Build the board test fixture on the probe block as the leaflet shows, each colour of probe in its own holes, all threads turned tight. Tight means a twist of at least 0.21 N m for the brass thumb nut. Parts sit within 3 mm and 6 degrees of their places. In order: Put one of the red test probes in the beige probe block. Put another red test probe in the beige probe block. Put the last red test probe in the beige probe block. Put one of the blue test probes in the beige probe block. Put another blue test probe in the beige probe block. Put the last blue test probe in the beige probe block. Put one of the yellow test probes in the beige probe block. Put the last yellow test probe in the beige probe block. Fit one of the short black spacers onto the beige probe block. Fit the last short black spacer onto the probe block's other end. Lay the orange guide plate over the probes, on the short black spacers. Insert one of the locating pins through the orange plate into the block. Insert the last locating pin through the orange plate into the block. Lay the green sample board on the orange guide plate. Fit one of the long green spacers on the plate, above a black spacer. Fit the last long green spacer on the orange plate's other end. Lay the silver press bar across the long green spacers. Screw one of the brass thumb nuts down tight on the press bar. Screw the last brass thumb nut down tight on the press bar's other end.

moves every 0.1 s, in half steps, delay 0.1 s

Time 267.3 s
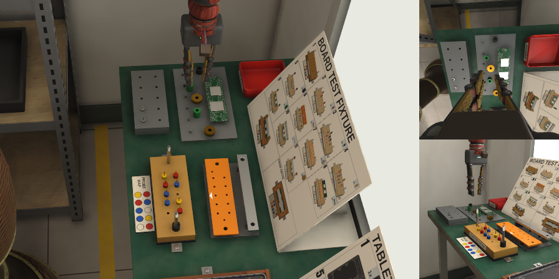C553 R516816546499600499599501512027e448680502

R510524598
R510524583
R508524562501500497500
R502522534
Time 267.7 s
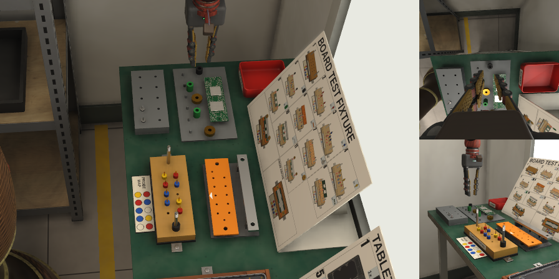C553 R517822565500600499599501513027e450692513

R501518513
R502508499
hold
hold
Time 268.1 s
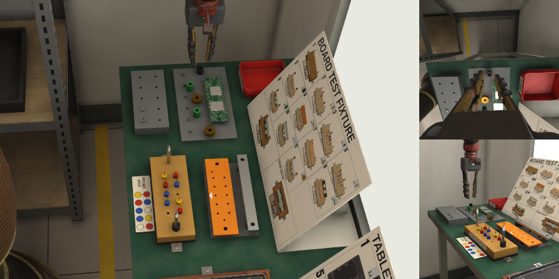C553 R518825567500600500599500513027e450694514

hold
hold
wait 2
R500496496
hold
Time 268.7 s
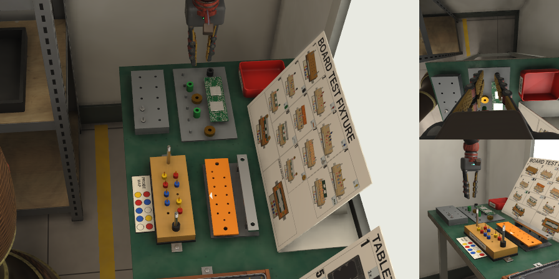C553 R518825567500600500599500513027e450694514

hold
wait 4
R505496496500504500500
R508496494500510500500
R516494493500518500500
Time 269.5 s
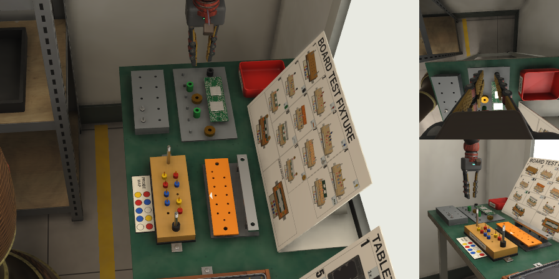C553 R519825566500600500599500510027e451695513

R523494492500526500500
R523494492500526500500
R520494491500522500500
R514498492502516499500
